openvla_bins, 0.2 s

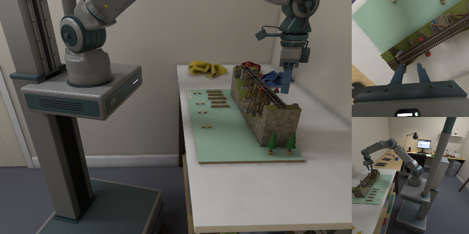R 323 -89 724, 4 89 45, 43 -43 80, 36. Base. Camera 440, 0 -88 -47

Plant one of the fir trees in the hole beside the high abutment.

129 141 104 135 172 162 82 128 128 128
